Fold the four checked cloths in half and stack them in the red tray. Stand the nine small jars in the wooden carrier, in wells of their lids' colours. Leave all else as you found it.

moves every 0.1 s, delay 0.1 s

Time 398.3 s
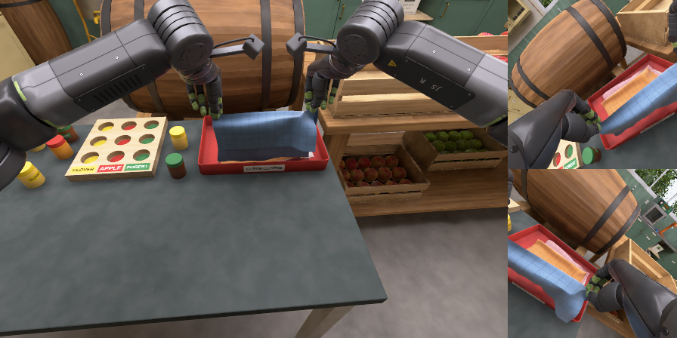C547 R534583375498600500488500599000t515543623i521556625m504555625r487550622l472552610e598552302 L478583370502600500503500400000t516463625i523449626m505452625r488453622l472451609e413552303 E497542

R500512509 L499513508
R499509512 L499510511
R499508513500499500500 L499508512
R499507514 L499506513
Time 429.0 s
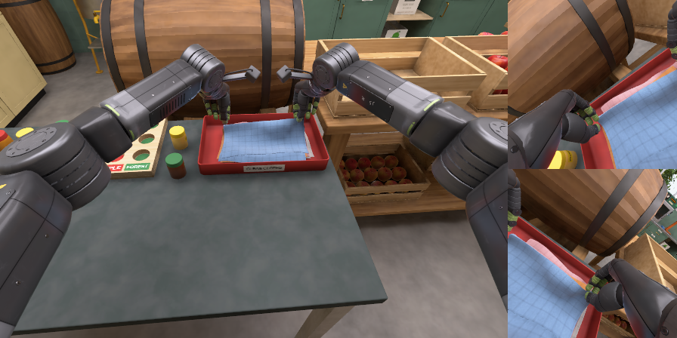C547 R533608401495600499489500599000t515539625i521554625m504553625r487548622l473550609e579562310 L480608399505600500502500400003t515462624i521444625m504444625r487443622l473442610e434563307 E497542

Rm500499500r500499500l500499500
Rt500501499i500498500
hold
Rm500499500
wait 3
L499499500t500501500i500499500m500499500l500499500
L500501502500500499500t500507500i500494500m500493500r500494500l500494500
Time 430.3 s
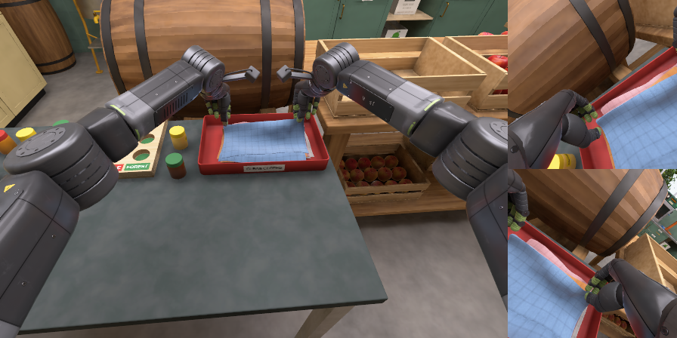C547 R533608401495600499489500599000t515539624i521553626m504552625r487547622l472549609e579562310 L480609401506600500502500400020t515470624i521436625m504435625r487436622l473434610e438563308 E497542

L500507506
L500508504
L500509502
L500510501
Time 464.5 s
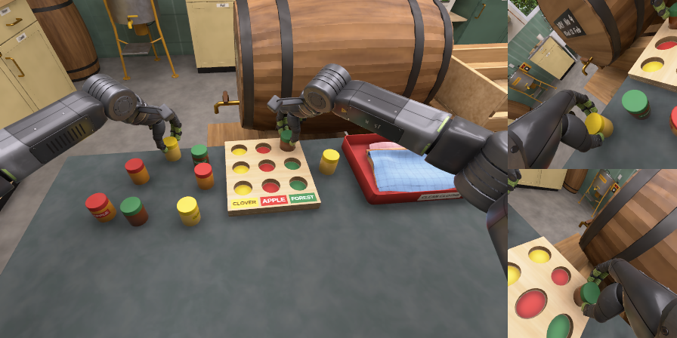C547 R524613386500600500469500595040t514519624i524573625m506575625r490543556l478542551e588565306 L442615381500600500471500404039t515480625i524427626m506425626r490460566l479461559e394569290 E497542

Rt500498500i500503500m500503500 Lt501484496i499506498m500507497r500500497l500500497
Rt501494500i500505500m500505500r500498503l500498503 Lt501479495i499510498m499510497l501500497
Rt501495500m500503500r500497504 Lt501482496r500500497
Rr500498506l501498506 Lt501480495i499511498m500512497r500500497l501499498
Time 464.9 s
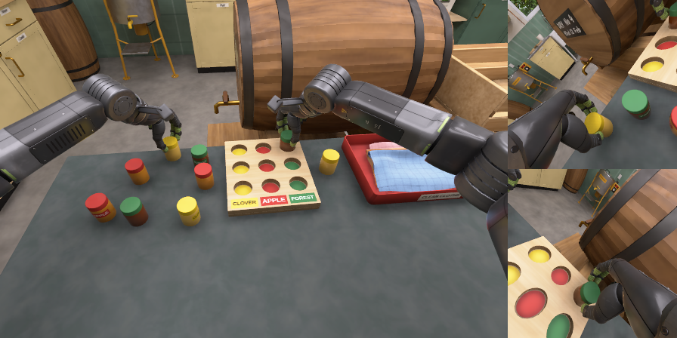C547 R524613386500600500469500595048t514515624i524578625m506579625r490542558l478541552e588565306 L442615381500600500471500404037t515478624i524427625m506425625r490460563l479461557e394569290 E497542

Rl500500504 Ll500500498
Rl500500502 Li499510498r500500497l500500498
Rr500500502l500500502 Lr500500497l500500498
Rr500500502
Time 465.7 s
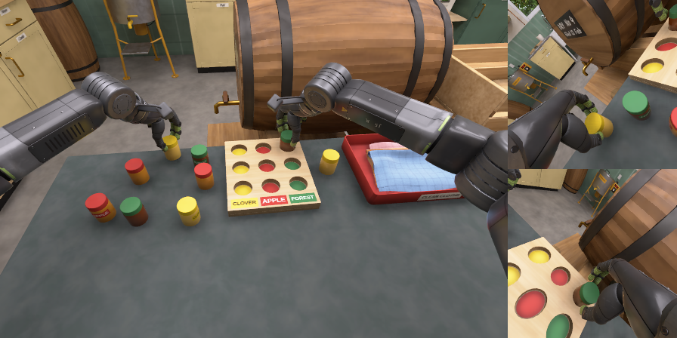C547 R524612386500600500469500595051t515513624i524579625m506580625r490540565l479540558e588565306 L442613381500600500471500404037t515478624i524428625m507426625r490460558l479460552e394568290 E497542

R503483497l500499501 L501471499r500498499l500499499
R505481495 L505466499
R509482493 L513467499
R514485491 L524475499
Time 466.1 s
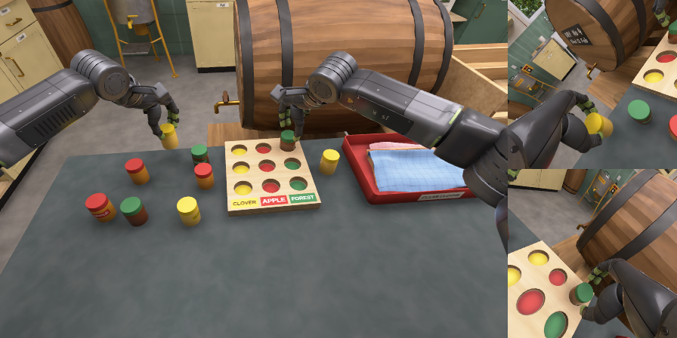C547 R526605385500600501469500595051t515513624i524579625m506580625r490540566l479539560e590562306 L443602381500600500471500404037t515478624i524428625m507426625r490458556l478459551e395564291 E497542

R518490489 L533485500e517490513
R518494488 L538493500
R518496487 L538497500
R519498487 L538498500
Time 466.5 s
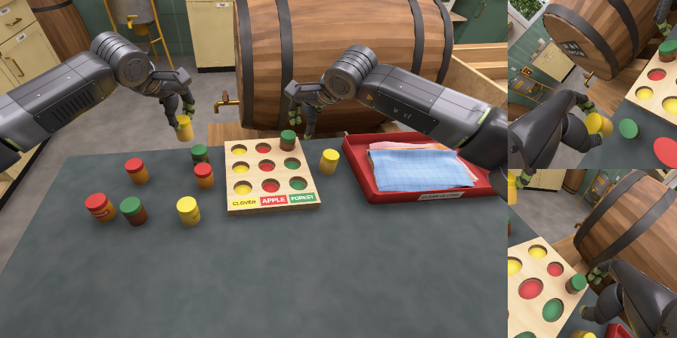C547 R532602381500600501469499595051t515513624i524579625m506580625r490540566l479539560e596560303 L456597381500600500471500404037t515478624i524428625m507426625r490458556l478459551e400560296 E497542

R519498487 L537498500
R519499486 L537498500
R518498486 L538499500
R518499487 L538499500e527497511
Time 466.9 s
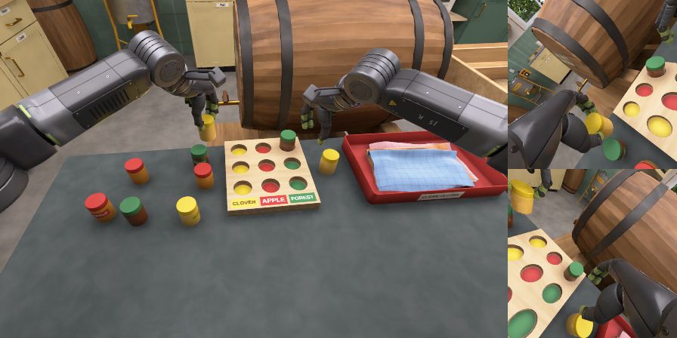C547 R541602375500600501469499595051t515513624i524579625m506580625r490540566l479539560e605560297 L473597382500600500471500404037t515478624i524428625m507426625r490458556l478459551e412560302 E497542

R517499488 L535501500e527498510
R516500488 L532503500e525499508
R514500489 L525508499
R512501491 L518513499
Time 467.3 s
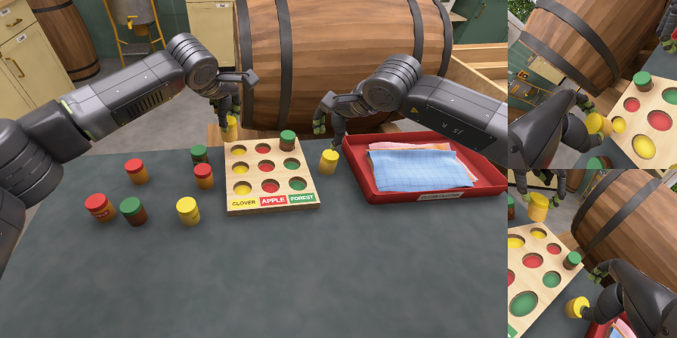C547 R546602371500600500469500595051t515513624i524579625m506580625r490540566l479539560e609561293 L485599382500600500471500404037t515478624i524428625m507426625r490458556l478459551e419560305 E497542

R508502493 L511516499
R505504495 L504515499
R503505496 L501512499
R502504498 L499510499
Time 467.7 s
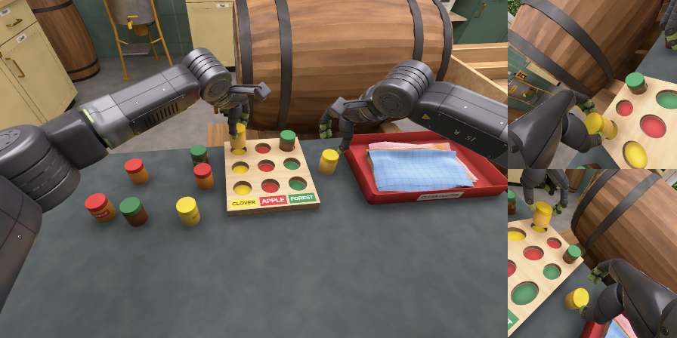C547 R550604369500600500469500595051t515513624i524579625m506580625r490540566l479539560e613561290 L489605382500600500471500404037t515478624i524428625m507426625r490458556l478459551e424562306 E497542

R500503499 L499505499
R499501499 L499501499
hold
Lt502479494m499511497r500499499l500499500
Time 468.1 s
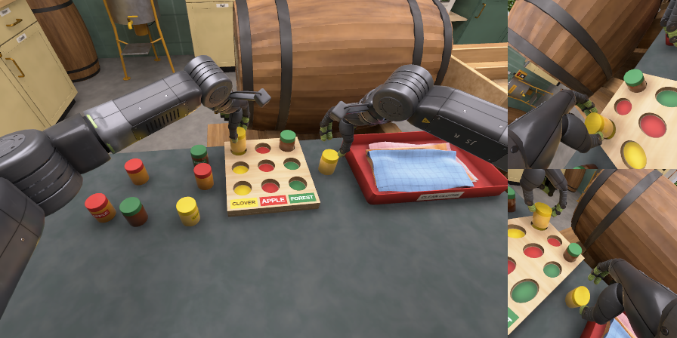C547 R550605369500600500469500595051t515513624i524579625m506580625r490540566l479539560e613562289 L489608383500600500471500404037t515478624i524428625m507426625r490458556l478459551e424564305 E497542

hold
hold
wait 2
L498498498
hold
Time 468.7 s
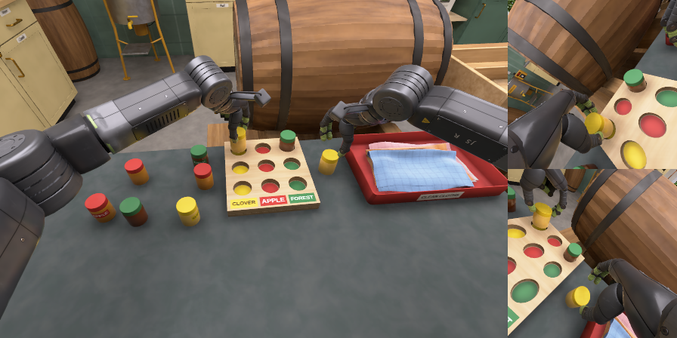C547 R550605369500600500469500595051t515513624i524579625m506580625r490540566l479539560e613562289 L489608383500600500471500404036t515478624i524428625m506426625r490457556l478458551e424564305 E497542

hold
hold
R499499499t500498500i500503500m500503500 L499500498
R499500499t500496500i500505500m500504500 L499501497
R499502499m500504500 L499502498
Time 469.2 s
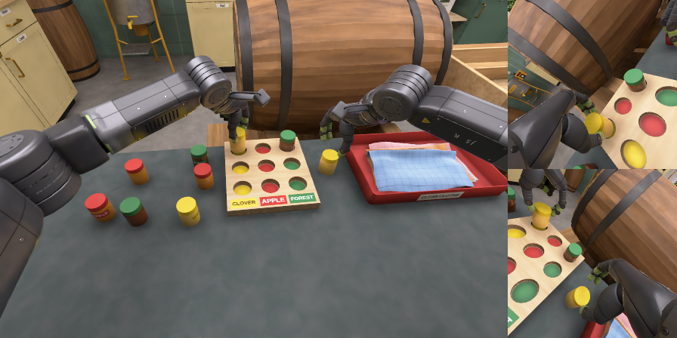C547 R550605369500600500469500595052t515513624i524580625m506580625r490540566l479539560e613562289 L489608382500600500471500404036t516478624i524428625m506426625r490457556l478458551e423564305 E497542

R499504499 L499502498
R499506499 L499502499
R499507499 L499502499
R500509499 L499503499
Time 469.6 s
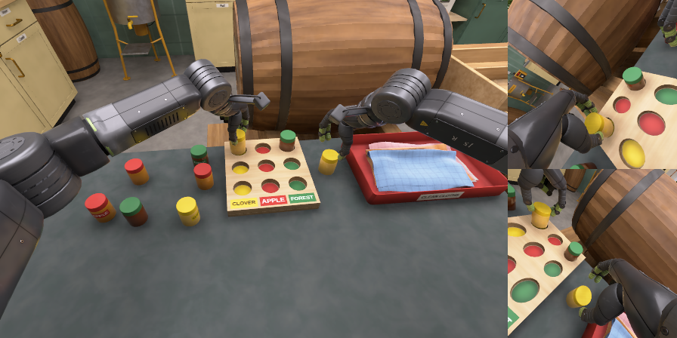C547 R550607369500600500469500595059t514510624i524584625m506584625r490540566l479539560e613563289 L489609382500600500471500404036t516478624i524428625m506426625r490457556l478458551e423565305 E497542

R500511498 L500504498
R499511498 L499505499
R498510499 L498506499
R499507500 L499502499
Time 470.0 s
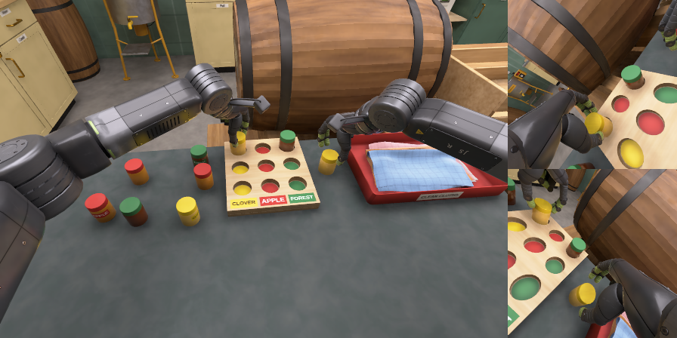C547 R550612369500600500469500595059t514510624i524584625m506584625r490540566l479539560e613565289 L489612382500600500471500404036t516478624i524427625m506426625r490457556l478458551e423567305 E497542

R500506499 L499502499t501480495
R499503498
R499502498 L499500499
hold
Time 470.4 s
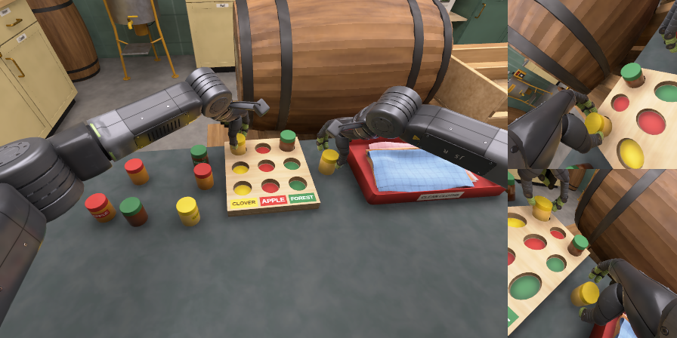C547 R550615369500600500469500595059t514510624i524584625m506584625r490540566l479539560e613566289 L489613382500600500471500404036t516478624i524428625m506426625r490457556l478458551e423567305 E497542

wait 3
Rt501504500i500497500m500497500 L499500499t500485497i499507499m500508498
Rt501509500i500491500m500492500 Lt500495499i500503499m500503499
Rt500513500i500488500m500488500 Lt500501500i500499500m500499500
Rt500511500i500488500m500488500 Lt500501500i500498500
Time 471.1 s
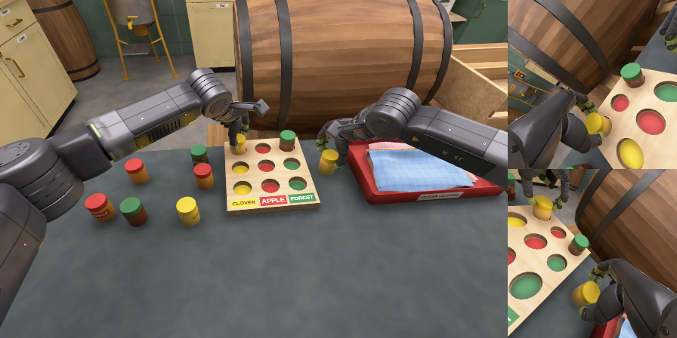C547 R550615369500600500469500595052t515513624i524580625m506581625r490540566l479539560e613566289 L489613382500600500471500404037t516479624i524427625m506426625r490457556l478458551e423567305 E497542

Rt500504500i499498500m500498500 Lt500501500i500498500m500498500
Rt501510498i499496499m500496498r500500497l500501498 Lt500502500i500497500m500497500
Rt502519495i499493498m500493497l501500497 Lt500506500i500495500m500495500r500501501l500501501
Rt502520495i499491498m500491497r500500497l501501497 Lm500497500r500501502l501503503
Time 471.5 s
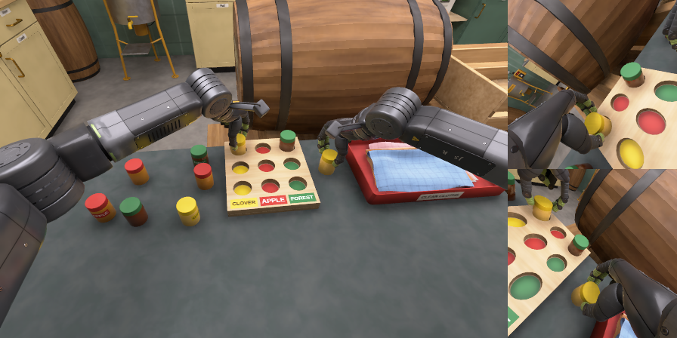C547 R550615369500600500469500595038t515520625i524573625m506574625r490540565l479539559e613566289 L489613382500600500471500404042t516481624i524425625m506423625r490457556l478458551e423567305 E497542

Rt501521495i499489498m500488497r500500497l501501497 Lt499504500r500502506l501503505
Rr500500497 Lr500501504l501501506
Rr500500497l500500498 Lr500501507l500500505
Rr500500497l500500498 Lr500501505
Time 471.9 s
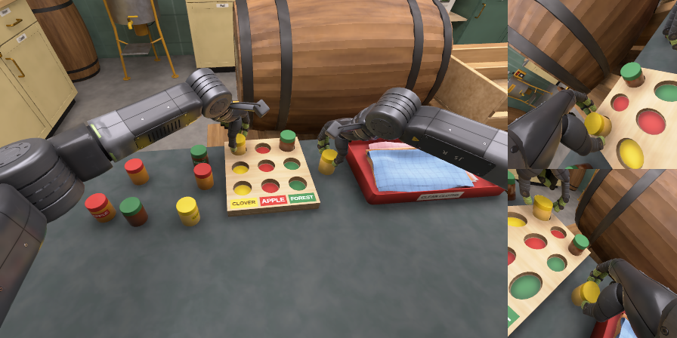C547 R550615369500600500469500595036t515522624i524573625m507573625r490540561l479540555e613566289 L489613382500600500471500404051t515486624i524421625m506420625r490459561l479461555e423567305 E497542

Lr500501503l500500502
Rr500501497l500501498 Lr500500502
hold
hold
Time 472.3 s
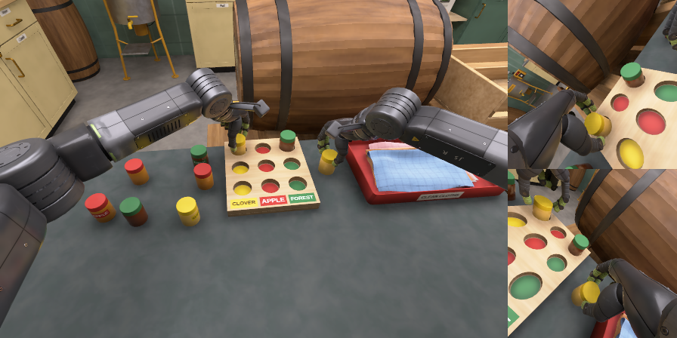C547 R550615369500600500469500595036t515522624i524572625m507573625r491541558l479541552e613566288 L489613382500600500471500404051t515487624i524421625m506420625r490460566l478461559e423567305 E497542

Rm499489497r499501499l500501499
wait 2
R499494499r500501499 L499494499t500504500i500495500m500496500
R499489499 L500488498
R499482500 L499481498
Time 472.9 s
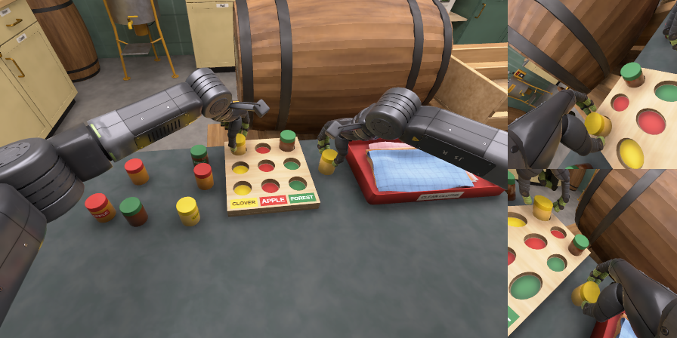C547 R550614369500600500469500595036t515522624i524572625m506573625r490542556l478542551e613565288 L489612382500600500471500404055t515488624i524418625m506418625r490460566l478461559e423566305 E497542

R498477499 L497477498e498487501
R495472499 L489475496e491486499
R489471498 L481477493e483489496
R479479497 L472485490e475495492
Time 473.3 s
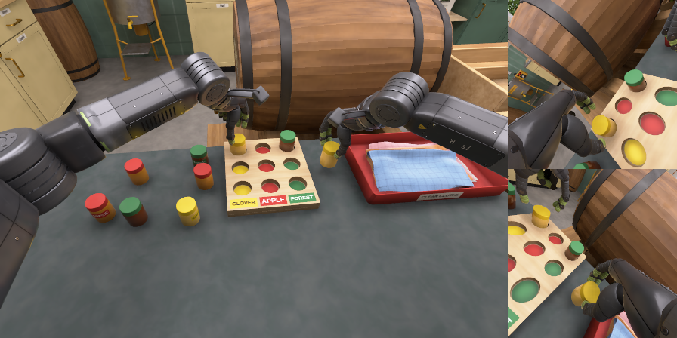C547 R550607369500600500469500595036t515522624i524572625m506573625r490543556l478542551e613563289 L488605381500600500471500404059t515490624i524416625m506417625r490460566l478461559e421563305 E497542

R471488497 L467494488e471499490
R466494497 L465498488
R466497497 L465499487
R466498497 L465498487
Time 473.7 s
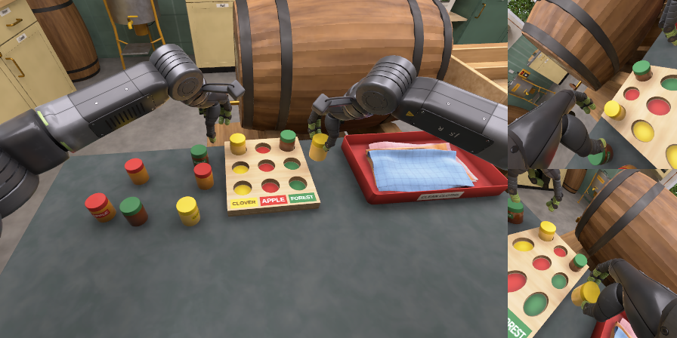C547 R538601368500600500469500595036t515522624i524572625m506573625r490543556l478542551e606561296 L474601377500600500471500404059t515490624i524416625m506417625r490460566l478461559e407562300 E497542

R466499496 L465499487
R466499496 L465499487
R466499496 L465499487
R466498497 L465499487
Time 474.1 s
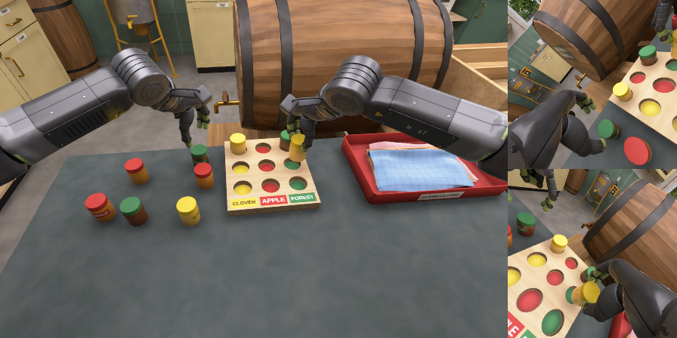C547 R526601367500600500469500595036t515522624i524572625m506573625r490543556l478542551e600561300 L462601373500600500471500404059t515490624i524416625m506417625r490460566l478461559e398562294 E497542

R466498497 L465499487e476498481
R466498497 L466499487e477497480
R467498496 L466498488
R467498497 L466499488
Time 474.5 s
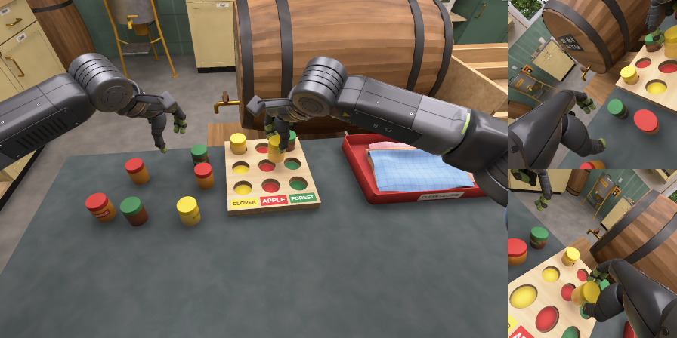C547 R513601366500600500469500595036t515522624i524572625m506573625r490543556l478542551e591561306 L448601368500600500471500404059t515490624i524416625m506417625r490460566l478461559e388562286 E497542

R467499497 L466499487
R469499497 L469499488
R473499497 L472499489
R479502497 L476500491
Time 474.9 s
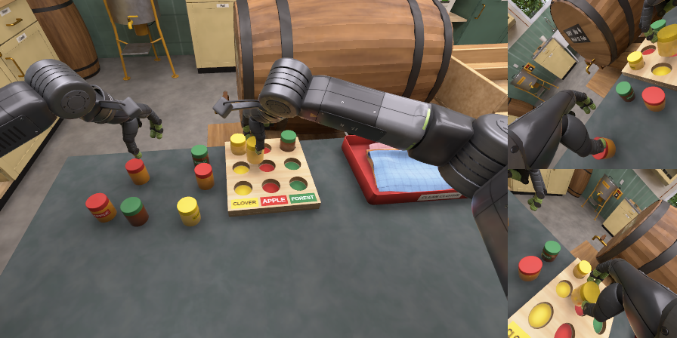C547 R500601365500600500469500595036t515522624i524572625m506573625r490543556l478542551e580561310 L435601363500600500471500404059t515490624i524416625m506417625r490460566l478461559e380563278 E497542

R483506497 L480502492
R489510498 L486505494
R494510499 L491507496
R499509499 L496507497
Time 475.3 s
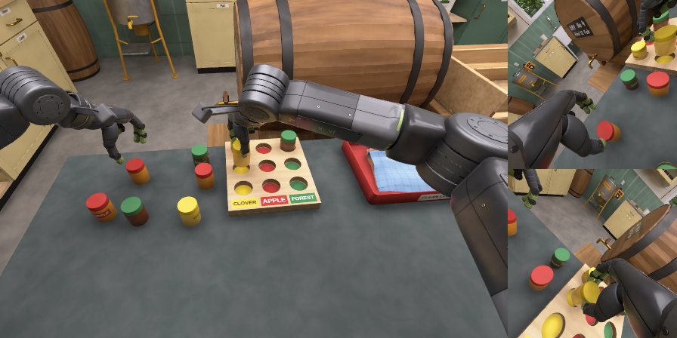C547 R492604365500600500469500595036t515522624i524572625m506573625r490543556l478542551e574562312 L426602361500600500471500404059t515490624i524416625m506417625r490460566l478461559e376563272 E497542

R501506499 L499506498
R502503499 L501503499
hold
hold
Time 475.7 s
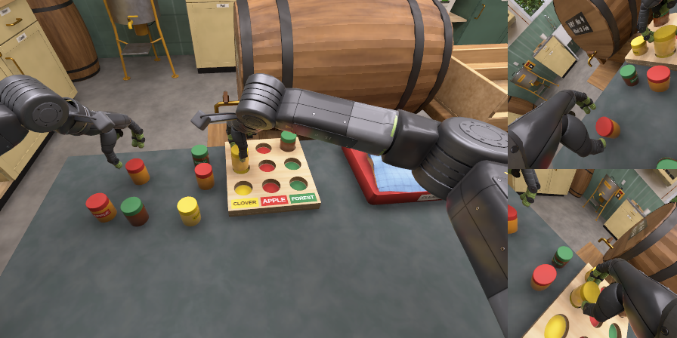C547 R491607365500600500469500595036t515522624i524572625m506573625r490543556l478542551e573563312 L425605360500600500471500404059t515490624i524416625m506417625r490460566l478461559e376564271 E497542

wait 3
R502498499 L503499499
hold
hold
L501498499
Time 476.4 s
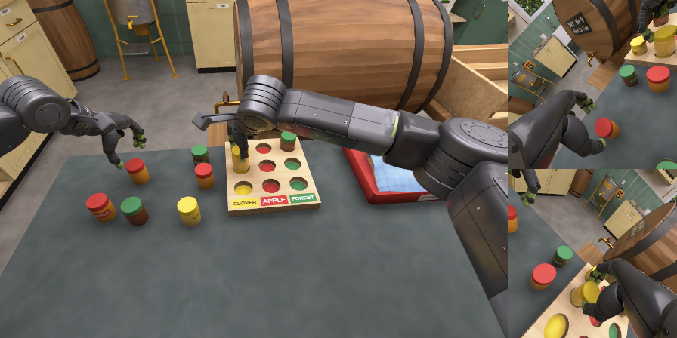C547 R492607365500600500469500595036t515522624i524572625m506573625r490543556l478542551e574563312 L425605360500600500471500404059t515490624i524416625m506417625r490460566l478461559e376564271 E497542

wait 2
R501500499 L501499499
R501501499 L501501499
R502502499 L501502498
R501502500 L501503498
R501502499 L501505499
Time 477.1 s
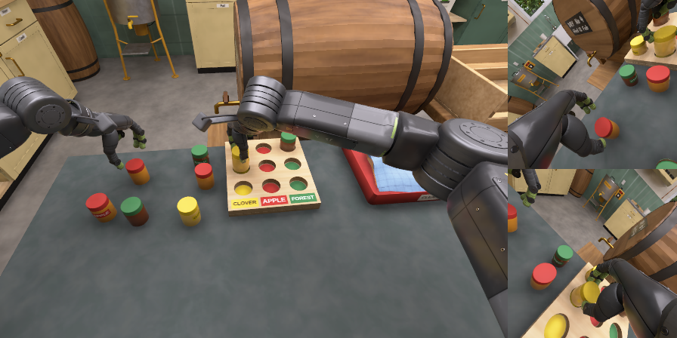C547 R492608365500600500469500595036t515522624i524572625m506573625r490543556l478542551e574564312 L425606360500600500471500404059t515490624i524416625m506417625r490460566l478461559e376564271 E497542

R501502499 L501508499
R501503499 L501510499
R501504499 L501510499e500501500
R501504499 L501510499
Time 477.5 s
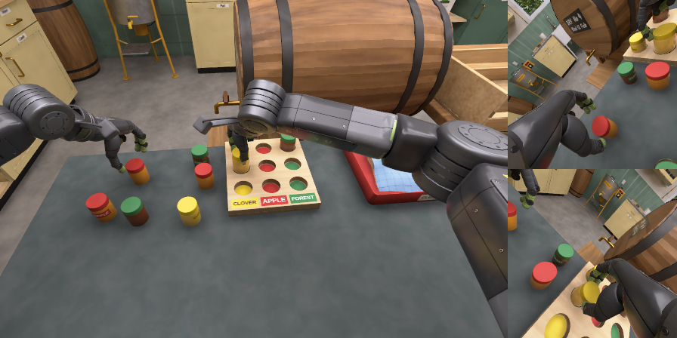C547 R492610365500600500469500595036t515522624i524572625m506573625r490543556l478542551e574564312 L425609360500600500471500404059t515490624i524416625m506417625r490460566l478461559e376566271 E497542

R501504499 L501510499
R501503499 L501508499
R501502499 L501506499
R501501499 L501503499
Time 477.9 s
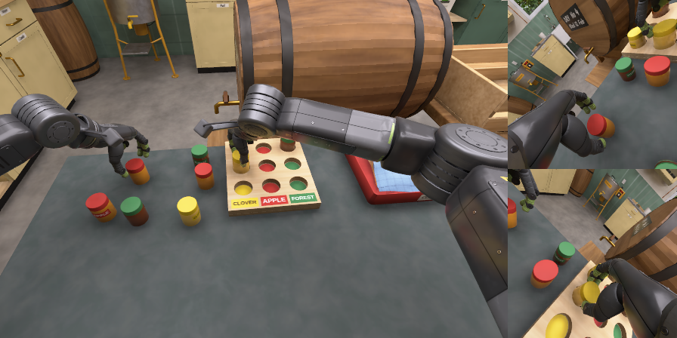C547 R492612365500600500469500595036t515522624i524572625m506573625r490543556l478542551e574565311 L425614360500600500471500404059t515490624i524416625m506417625r490460566l478461559e376566270 E497542

R501501499 L501502499
hold
hold
hold
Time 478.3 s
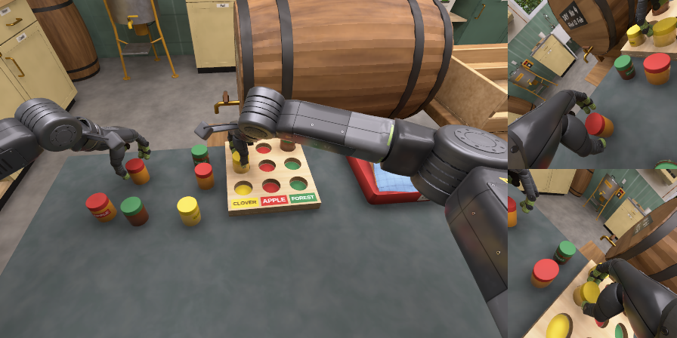C547 R492613365500600500469500595036t515522624i524572625m506573625r490543556l478542551e574566311 L425615360500600500471500404059t515490624i524416625m506417625r490460566l478461559e376567270 E497542

Rt500511498i499494499m500495499 Lt500493500i500506500m500505500
Rt499500500i500499500m500499500 Lt500487500i500512500m500511500
Rt500499500i500501500m500501500 Lt500487500i500513500m500512500
Rt500499500i500502500m500502500 Lt500499500i499500500m500501500
Rt500499500i500503500m500503500 Lt501495499i499500500m500500499r500500499
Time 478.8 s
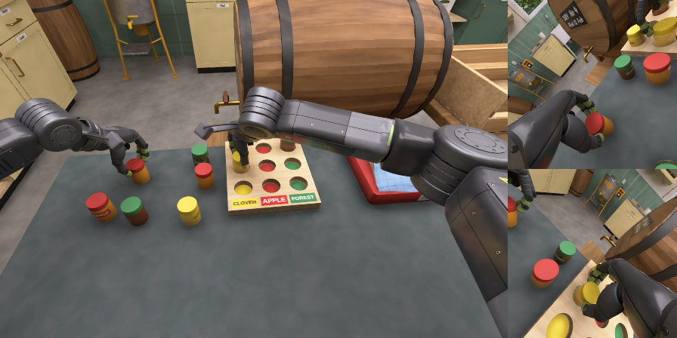C547 R492613365500600500469500595040t515519624i524573625m506574626r490543556l478542551e574566311 L425615360500600500471500404039t515481625i524427625m506426625r490460566l478461559e376567270 E497542

Rt500498500i500503500m500503500 Lt501486497i499504499m500504498r500500497l501500498
Rt500494500i500505500m500507500r500500503l500498502 Lt502480496i499509499m500509498
Rt500495500m500507500r500499504l500499503 Lr500500497l501499497
Rm501506500r500498507l501498506 Lt501481496i499511499m500511498r500500497
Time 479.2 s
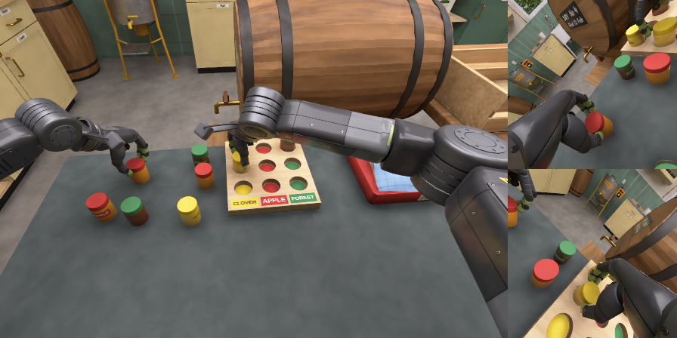C547 R492613365500600500469500595050t514514624i524579625m506580626r490542558l478540553e574566311 L425615360500600500471500404037t515478624i523426625m506425625r490460563l479460557e376567270 E497542

Lt501481495i499512498l500500498
Rr500500503l500500503 Lt501480495m500511497r500500497l500500498
Rm500502499r500500502l500500502 Ll500500498
Rm500501499r500500502l500500502 Li499510498r500500497l500499498
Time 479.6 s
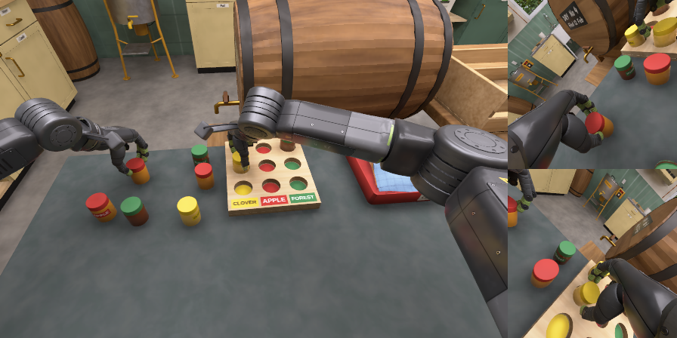C547 R492613365500600500469500595052t514513624i524579625m507582625r490541563l478540557e574566311 L425615360500600500471500404037t515478624i524427625m506426625r490460560l479460554e376567270 E497542

hold
Rr500500502 Lr500499498l500499498
Rm500500501
hold
Lt502480495r499499499l500499499
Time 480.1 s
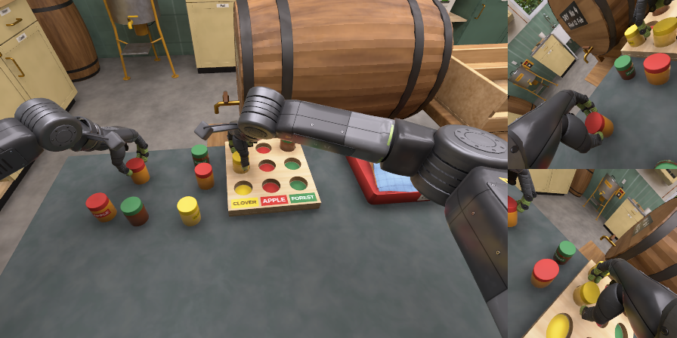C547 R492613365500600500469500595052t514513624i524579625m507582625r490541566l478540559e574566311 L425615360500600500471500404037t515478624i524427625m506426625r491459557l478459552e376567270 E497542

Rm499500500
Rm499499500
Lr500499499
hold
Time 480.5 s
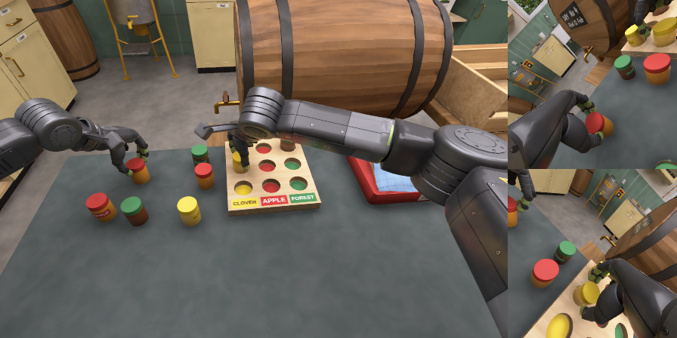C547 R492613365500600500469500595052t514513624i524579625m506581625r490541566l478540559e574566311 L425615360500600500471500404037t515478624i524427625m506426625r490458556l478458551e376567270 E497542

hold
R501495499m501500500 L501494499
R501489499 L501488499
R501482499 L501480499
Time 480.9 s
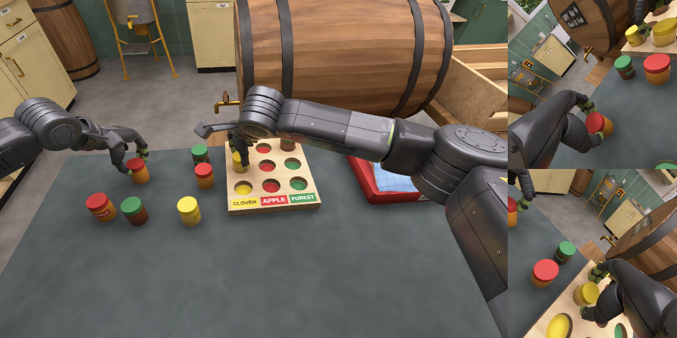C547 R492612365500600500469500595051t514513624i524579625m506580625r490541566l478540559e574566311 L425614360500600500471500404037t515478624i524427625m507426625r490457556l478458551e376567270 E497542

R502477499 L501475499
R505472498 L502468499
R510470496500501500500 L504464500
R519476492 L512466502
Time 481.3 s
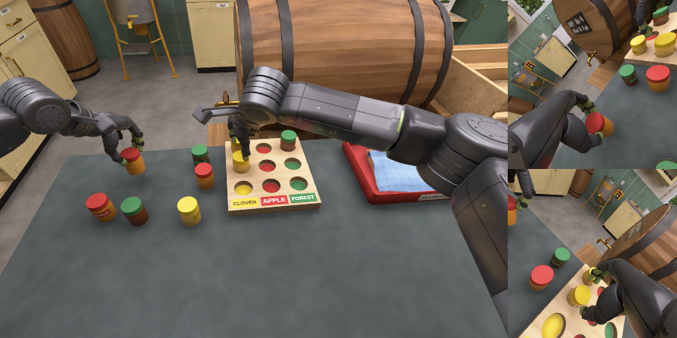C547 R494601364500600500469500595051t514513624i524579625m507580625r490541566l478540559e575560312 L426602360500600500471500404037t515478624i524427625m507426625r490457556l478458551e376563271 E497542

R527484490500502500500 L520472505
R533491488 L529483508e514492520
R534495488499502500500 L535492509
R534497487499502500500 L537497509
